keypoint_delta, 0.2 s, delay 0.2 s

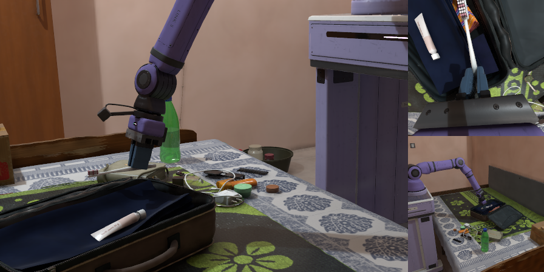R -164 346 1206, -25 95 -18, -48 4 87, 9. Camera 511, -1 23 97, 100 4 0

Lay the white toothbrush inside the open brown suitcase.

R483501430504499501507498482
